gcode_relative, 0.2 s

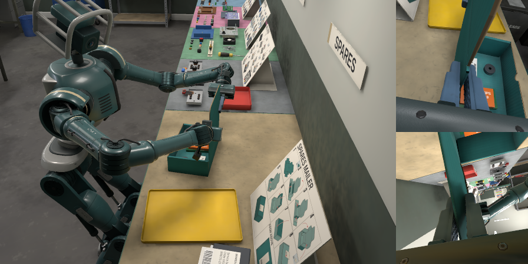R 526 -65 189, 11 88 -47, -99 13 1, 11. L 550 107 188, -13 -87 -47, -99 14 0, 7. Base. Camera 575 -1247 944, -7 84 -54, 100 8 0

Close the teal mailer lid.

T1 G91 G1 X-3.8 Y-8.3 Z1.7 A-0.3 B-0.4 C0.3 S51.0
T2 G91 G1 X0.0 Y0.0 Z0.0 A0.0 B0.0 C0.0 S0.2
